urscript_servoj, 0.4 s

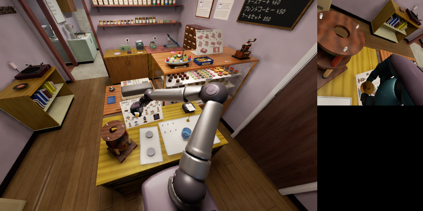R joints 41 53 66 97 -34 32 -31, 569 126 366, 1 -1 -100, 53 85 0, 12, tips 15 28 124, 16 65 125, 6 45 62, -10 42 56, -22 42 51. Torso joints 908. Base. Camera 21 128 978, 68 -22 -70, -30 -95 0
servoj([0.7159, 0.9278, 1.1523, 1.6973, -0.5910, 0.5596, -0.5440])
rq_move(223)
set_thumb([0.015, 0.028, 0.124])
set_index([0.016, 0.065, 0.125])
set_middle([0.006, 0.045, 0.062])
set_ring([-0.010, 0.042, 0.056])
set_little([-0.022, 0.042, 0.051])
set_torso([0.908])
set_base([0.000, 0.000, 0.0000])

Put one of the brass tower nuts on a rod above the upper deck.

servoj([0.5291, 1.0322, 1.2441, 1.5864, -0.6113, 0.7219, -0.6671])
rq_move(255)
set_thumb([0.017, 0.041, 0.120])
set_index([0.017, 0.052, 0.122])
set_middle([0.006, 0.044, 0.063])
set_ring([-0.011, 0.042, 0.056])
set_little([-0.021, 0.041, 0.051])
set_torso([0.909])
